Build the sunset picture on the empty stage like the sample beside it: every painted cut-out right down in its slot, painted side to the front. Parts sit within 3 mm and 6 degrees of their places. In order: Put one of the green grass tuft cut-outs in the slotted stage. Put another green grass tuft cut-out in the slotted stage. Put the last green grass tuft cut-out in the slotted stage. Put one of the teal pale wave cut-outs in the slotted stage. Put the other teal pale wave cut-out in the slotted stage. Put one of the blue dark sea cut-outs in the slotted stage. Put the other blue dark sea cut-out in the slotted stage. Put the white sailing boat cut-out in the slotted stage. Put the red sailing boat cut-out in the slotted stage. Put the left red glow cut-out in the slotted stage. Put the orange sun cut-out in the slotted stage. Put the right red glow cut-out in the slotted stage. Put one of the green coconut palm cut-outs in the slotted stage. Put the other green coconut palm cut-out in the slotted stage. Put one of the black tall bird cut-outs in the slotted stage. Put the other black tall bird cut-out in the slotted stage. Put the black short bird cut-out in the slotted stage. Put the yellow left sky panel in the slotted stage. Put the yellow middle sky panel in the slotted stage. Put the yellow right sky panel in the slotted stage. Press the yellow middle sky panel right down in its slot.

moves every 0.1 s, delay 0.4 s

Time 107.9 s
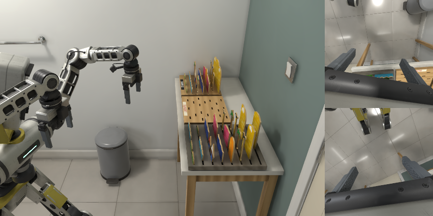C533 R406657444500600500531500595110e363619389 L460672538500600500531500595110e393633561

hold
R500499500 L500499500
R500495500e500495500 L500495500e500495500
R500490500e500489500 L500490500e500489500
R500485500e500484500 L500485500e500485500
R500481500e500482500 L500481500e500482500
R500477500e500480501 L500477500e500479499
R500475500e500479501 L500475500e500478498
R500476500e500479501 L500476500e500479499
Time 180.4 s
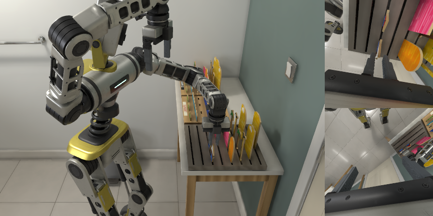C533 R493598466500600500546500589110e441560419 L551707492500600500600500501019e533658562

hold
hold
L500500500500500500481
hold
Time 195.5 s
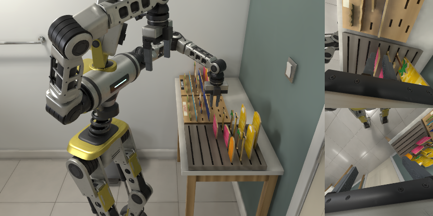C533 R493598466500600500546500589110e441559419 L561697556500600500600500501019e507627605

L513514460e520518466
L509515474
L505514486
L501509495
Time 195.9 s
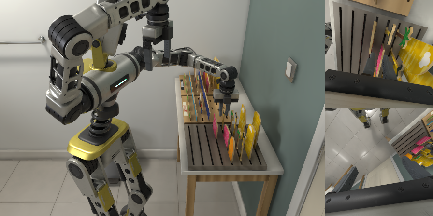C533 R493598466500600500546500589110e441559419 L569697533500600500600500501019e521644591

L500503499
hold
hold
L500504501
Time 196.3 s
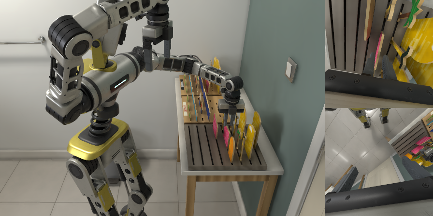C533 R493598466500600500546500589110e441560419 L572703523500600500600500501019e527650580

L500510501
L500516501
L500519500
L500516500
L500511500
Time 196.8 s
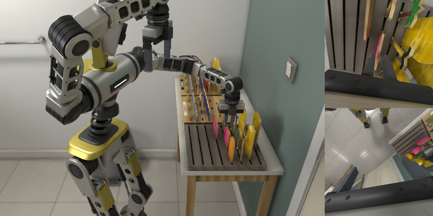C533 R493598466500600500546500589110e441560419 L572703523500600500600500501019e527650580

hold
L499501499
L500500499500501500481
hold
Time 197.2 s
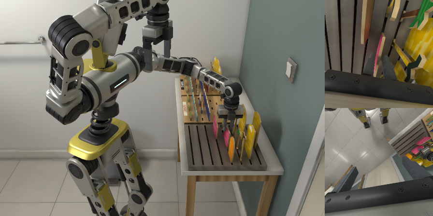C533 R493598466500600500546500589110e441560419 L573711524500600500600500501019e527653579

L500500500500500500500
hold
L500499500
L500493500
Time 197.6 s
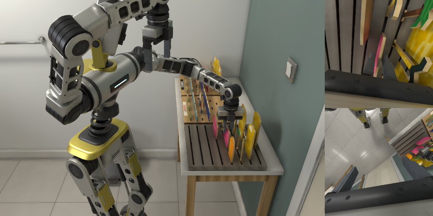C533 R493598466500600500546500589110e441560419 L572712523500600500600500501019e527653579

L500485500
L498477501
L496472504
L489471514
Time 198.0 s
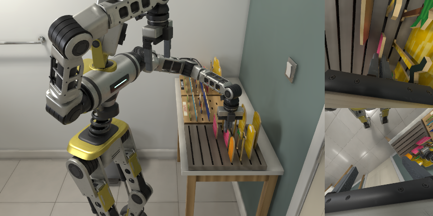C533 R493598466500600500546500589110e441560419 L572712523500600500600500501005e527653579

L484473526
L488476539
L495480548
L500489554
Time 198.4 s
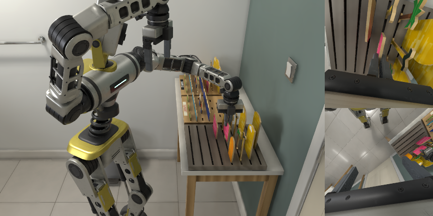C533 R493598466500600500546500589110e441560419 L571701525500600500600500501005e527650581

L501498556
L501503556
L501505556
L501507556
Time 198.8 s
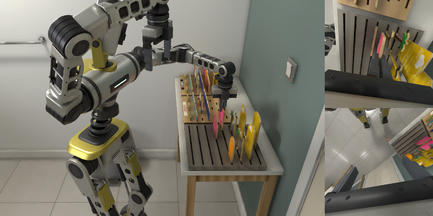C533 R493598466500600500546500589110e441560419 L566692542500600500600500501005e519640594

L501509556
L501510556
L501510556
L501510556e491493504
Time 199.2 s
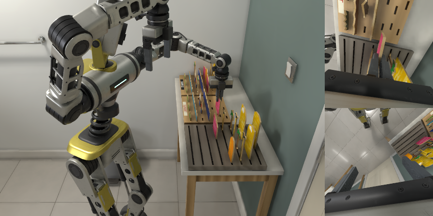C533 R493598466500600500546500589110e441560419 L566693567500600500600500501005e508627605

L501509556
L501509554
L501510553
L501510545
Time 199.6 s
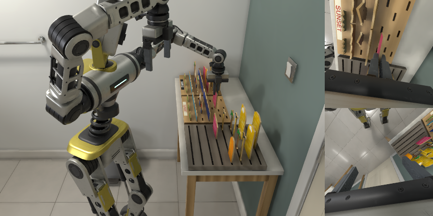C533 R493598466500600500546500589110e441560419 L566697591500600500600500501005e501618608

L501511534
L500512521
L500511511
L500506504
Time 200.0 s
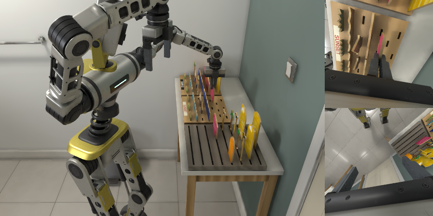C533 R493598466500600500546500589110e441560419 L566702615500600500600500501005e500618608

hold
hold
L500500499
L500501499
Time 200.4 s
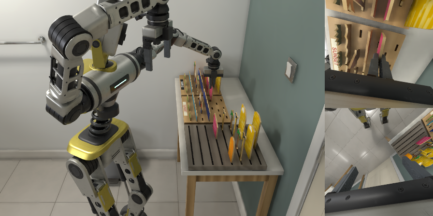C533 R493598466500600500546500589110e441560419 L566706623500600500600500501005e502621608

L499503499
L499505499
L500505500
L500505500
L500506500
L500506500
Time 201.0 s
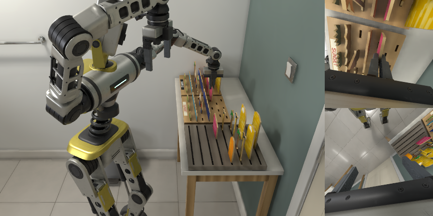C533 R493598466500600500546500589110e441560419 L566707623500600500600500501005e502622608

L500506500
L500505500
L500504500
L500502500500499500514
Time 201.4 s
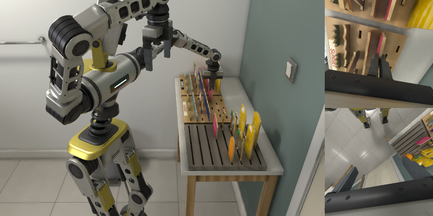C533 R493598466500600500546500589110e441560419 L566709623500600500600500501005e503623607

hold
hold
hold
hold
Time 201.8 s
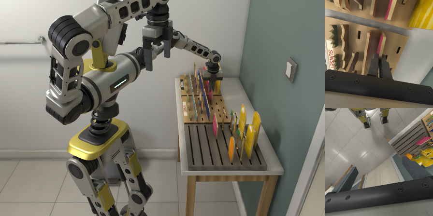C533 R493598466500600500546500589110e441560419 L566712623500600500600500501005e503624607

hold
hold
hold
hold
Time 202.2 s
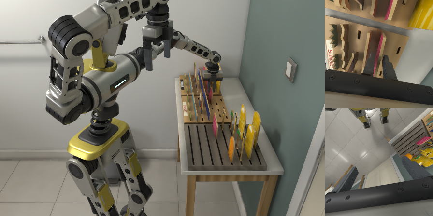C533 R493598466500600500546500589110e441560419 L566712623500600500600500501019e503624607

hold
L500492499
L500484497
L500476491
L501473481
L501479466
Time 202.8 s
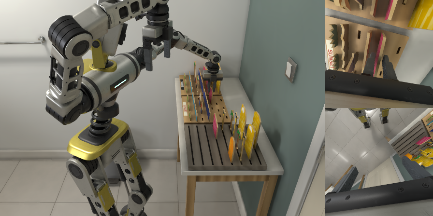C533 R493598466500600500546500589110e441560419 L566712622500600500600500501019e503624607

L502489453
L502494446
L502495444
L502495443
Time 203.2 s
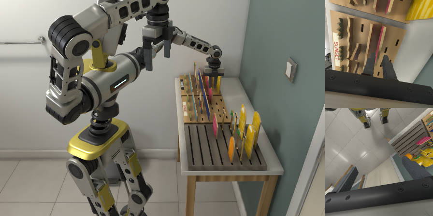C533 R493598466500600500546500589110e441560419 L566701617500600500600500501019e500619608

L502495442
L502495443
L502495443
L502495443
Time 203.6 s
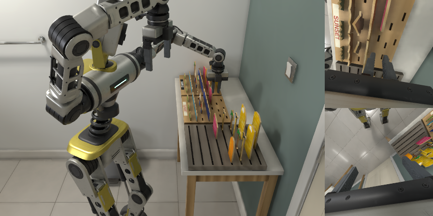C533 R493598466500600500546500589110e441560419 L567698593500600500600500501019e501619608

L502496443
L502497443
L501498443
L502499443
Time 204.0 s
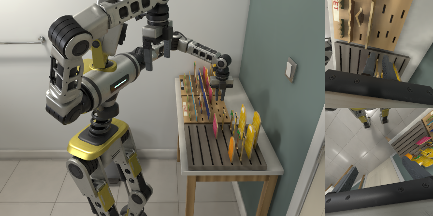C533 R493598466500600500546500589110e441560419 L569696568500600500600500501019e507627605

L502500443e526520465
L502499443e525517461
L502499443
L501500443
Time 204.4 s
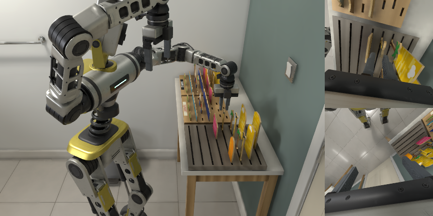C533 R493598466500600500546500589110e441560419 L570695543500600500600500501019e517639596

L502499444
L502500448
L501502456
L500507470
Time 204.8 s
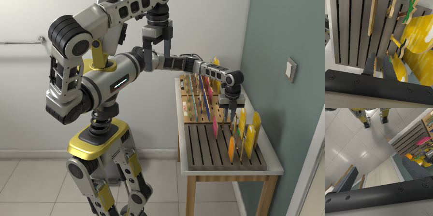C533 R493598466500600500546500589110e441559419 L572694518500600500600500501019e529648579

L501510484
L501507493
L500503498
hold
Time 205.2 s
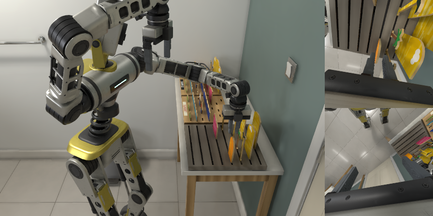C533 R493598466500600500546500589110e441560419 L573695498500600500600500501019e536652560

hold
L500506501
L500513502500501500500
L500521502
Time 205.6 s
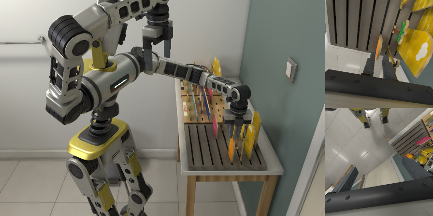C533 R493598466500600500546500589110e441560419 L573697495500600500600500501019e536653556

L500524500
L500521500
L500514500
L500506500
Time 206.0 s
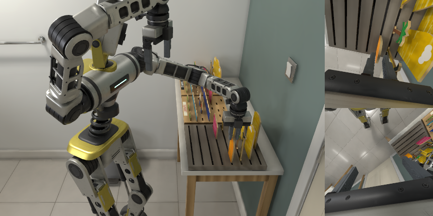C533 R493598466500600500546500589110e441560419 L573701495500600500600500501019e536654556

hold
hold
L500500500500500500481
hold
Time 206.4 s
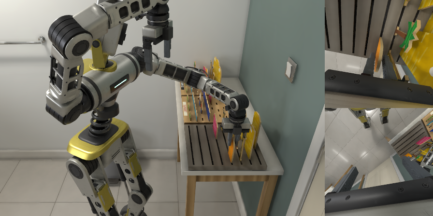C533 R493598466500600500546500589110e441560419 L573709495500600500600500500019e534657556

hold
hold
L500497500
L500490500
L500483501
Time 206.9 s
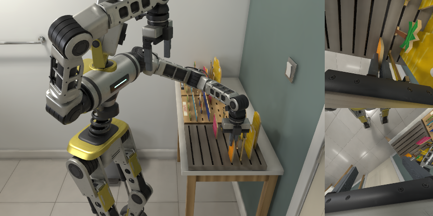C533 R493598466500600500546500589110e441560419 L573709495500600500600500500005e534657556

L500477502
L499476509
L497480521500499500500
L496487535
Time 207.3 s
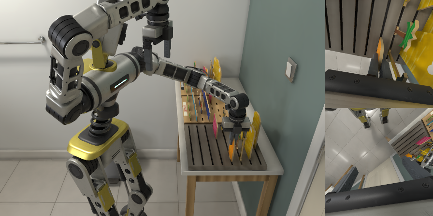C533 R493598466500600500546500589110e441560419 L573706495500600500600500500005e534657556

L495491546
L494493551e486486546
L493493552
L493493552
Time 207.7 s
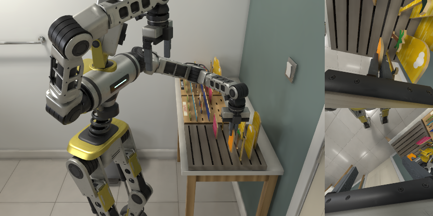C533 R493598466500600500546500589110e441560419 L572697502500600500600500501005e535654561

L494493552
L496494552
L498496552
L500499553
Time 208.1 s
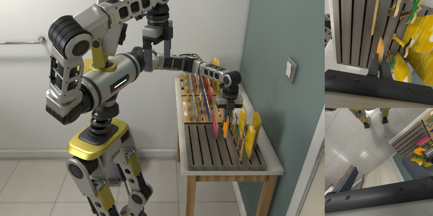C533 R493598466500600500546500589110e441560419 L569694524500600500600500501005e528648580

L501501553
L501504553
L501507553
L501509552
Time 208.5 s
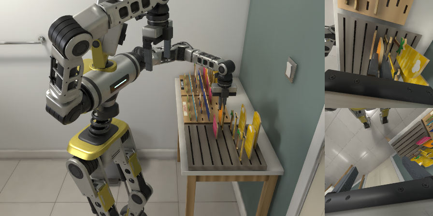C533 R493598466500600500546500589110e441560419 L567692546500600500600500501005e517638596

L501510552
L501510552
L501509551
L501509545
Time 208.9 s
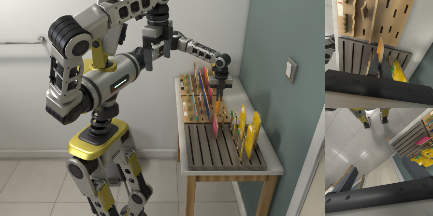C533 R493598466500600500546500589110e441560419 L567694569500600500600500501005e507626605

L500511535
L500512523
L500511513
L500508506
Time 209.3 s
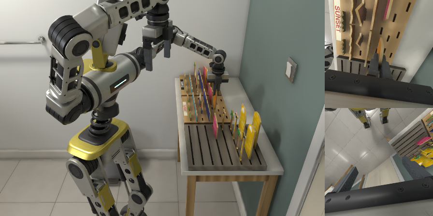C533 R493598466500600500546500589110e441560419 L566698592500600500600500501005e501619608

L500504502
hold
hold
hold
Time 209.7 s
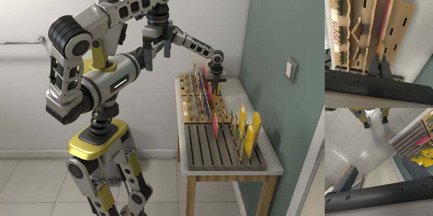C533 R493598466500600500546500589110e441560419 L566703601500600500600500501005e501618608

L500501500500501500500
L499503500
L499505501
L500505500
L500505500
L500506500
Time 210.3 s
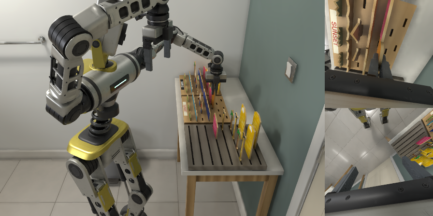C533 R493598466500600500546500589110e441560419 L566704601500600500600500501005e501619608

L500506500
L500506500
L500506500
L500504500
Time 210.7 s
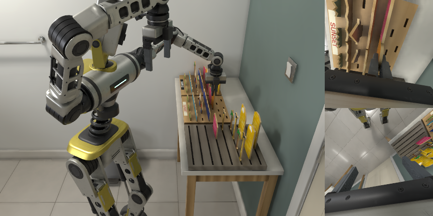C533 R493598466500600500546500589110e441560419 L566706601500600500600500501005e502619608

L500501500500500500510
L500500500500500500506
hold
hold
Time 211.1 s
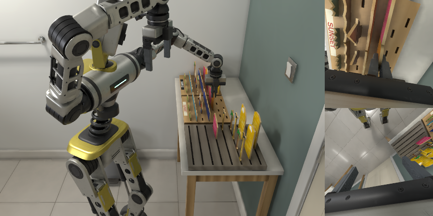C533 R493598466500600500546500589110e441560419 L566709601500600500600500500005e502621607

hold
hold
hold
hold
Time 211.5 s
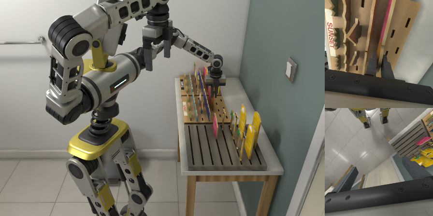C533 R493598466500600500546500589110e441560419 L566709601500600500600500500011e502621607

hold
L500493500500500500508
L500484499
L500473496
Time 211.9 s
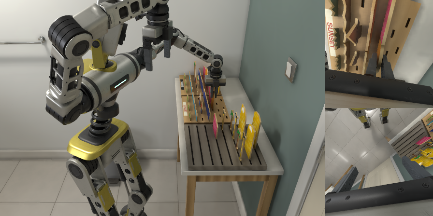C533 R493598466500600500546500589110e441560419 L566709601500600500600500500011e502621607

L499468491
L498474478
L496486465
L495497453
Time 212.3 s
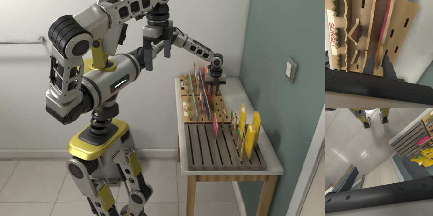C533 R493598466500600500546500589110e441560419 L566706601500600500600500500019e502619608

L495503446
L495506444
L494506444
L494505444
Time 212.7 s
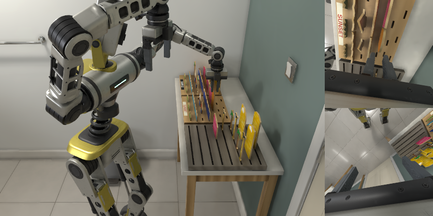C533 R493598466500600500546500589110e441560419 L565695592500600500600500500019e499616608

L495505445
L495506449
L496508457e519524482
L497510471
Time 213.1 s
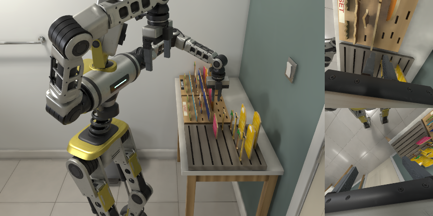C533 R493598466500600500546500589110e441560419 L563697568500600500600500500019e505624606

L499511484
L499509494
hold
hold
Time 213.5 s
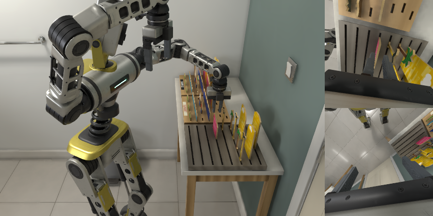C533 R493598466500600500546500589110e441560419 L562700546500600500600500501019e514637599

hold
hold
L500507500
L499514500
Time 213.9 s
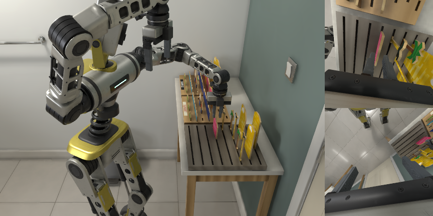C533 R493598466500600500546500589110e441560419 L562703542500600500600500500019e516640597

L499523500
L500528500
L500524500
L500515500
L499507500
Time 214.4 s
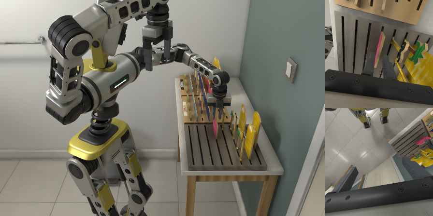C533 R493598466500600500546500589110e441560419 L561706542500600500600500500019e516641597

L500502500
hold
L500500500500499500481
hold
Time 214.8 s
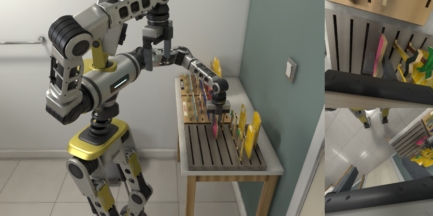C533 R493598466500600500546500589110e441560419 L561716542500600500600500500019e516644596

hold
hold
L500499500
L500494500500501500500
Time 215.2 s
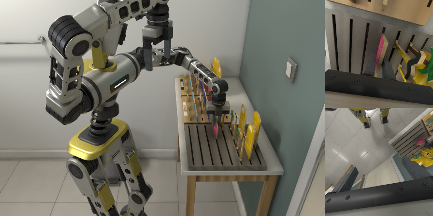C533 R493598466500600500546500589110e441560419 L561716542500600500600500501005e516644595

L500487500
L500479501
L501476504
L503480516
L504487527
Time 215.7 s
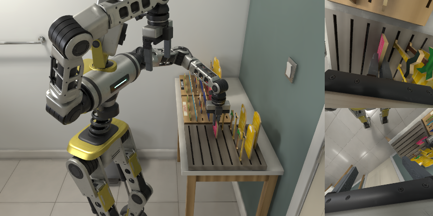C533 R493598466500600500546500589110e441560419 L561714542500600500600500501005e516644596

L506494539
L507499548
L508502551
L508504549
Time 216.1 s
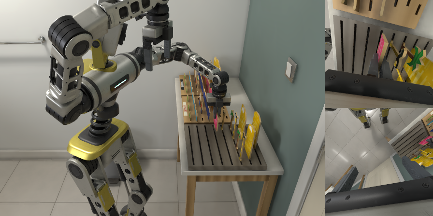C533 R493598466500600500546500589110e441560419 L562706547500600500600500500005e515639598

L506507541
L505510531
L503511519
L501510509
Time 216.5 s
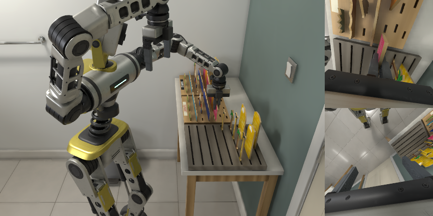C533 R493598466500600500546500589110e441560419 L565705567500600500600500500005e508629604

L500507503
hold
hold
hold
